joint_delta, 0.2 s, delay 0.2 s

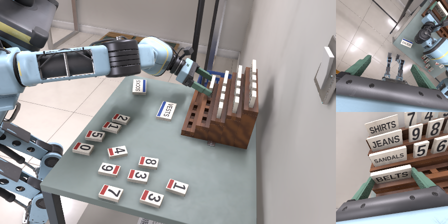R joints 130 4 -117 72 37 -80 -70, 741 -92 74, 83 -41 -38, -44 -90 0, 99. L joints 167 25 -94 73 -53 115 -125, 474 154 384, 0 0 -100, 0 -100 0, 110. Torso joints 333. Base. Camera 356 -959 594, 22 79 -58, 97 -21 8

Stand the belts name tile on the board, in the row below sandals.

R500500500500500500500510 B500500500
